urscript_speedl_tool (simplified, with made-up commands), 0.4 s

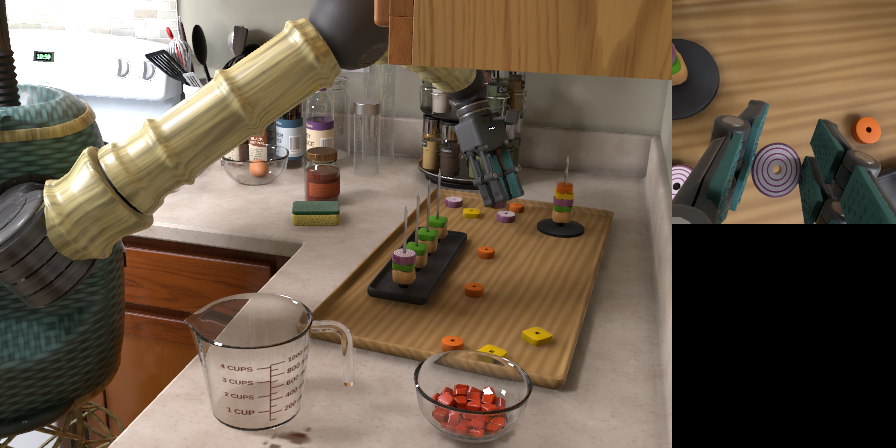R 312 480 1431, 32 86 -39, -78 0 -62, 35. Base. Camera 1490, 0 36 93, 100 0 0

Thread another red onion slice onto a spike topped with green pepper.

speedl(in_tool([0.119, 0.186, -0.047, 0.24, 0.01, -0.44]), a=5)
rq_move(186)
set_base([0.000, 0.000, 0.000])
